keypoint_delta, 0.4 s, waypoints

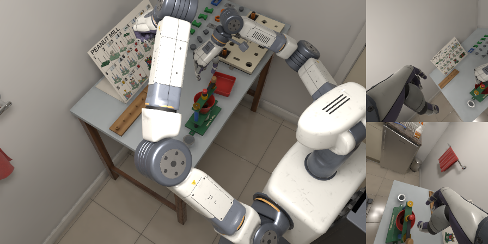R 65 960 806, 0 100 0, -85 0 -52, 31, tips 15 14 125, 15 78 126, 6 43 74, -10 40 66, -21 39 60. L -79 641 647, 3 100 2, 71 -1 -71, 53, tips 15 0 125, 15 -93 125, 6 -43 75, -10 -40 66, -21 -39 59. Base. Camera 1268, -2 85 53, 100 2 0

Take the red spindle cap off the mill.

R500521500481500488519500511t501518497i502478496m500500499r500501499l500500499 L505569521519491544561494508t500481500i500520500m500500500r500500500l501501500 B500500500
